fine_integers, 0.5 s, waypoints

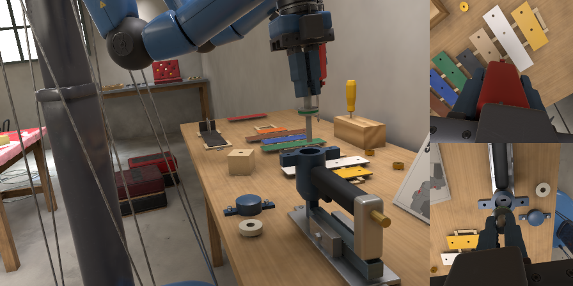R 505 -234 251, 7 -13 -99, -88 -47 -1, 13. L 543 83 278, 11 -5 -99, -41 -91 0, 46. Base. Camera 483 -848 328, -23 94 -25, 97 21 -11
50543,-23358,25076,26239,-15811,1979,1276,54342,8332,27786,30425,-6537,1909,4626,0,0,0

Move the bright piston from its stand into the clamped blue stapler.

50393,-23435,20778,26222,-15793,2114,0,54277,8318,27914,30427,-6538,1916,3635,13,-1,-2
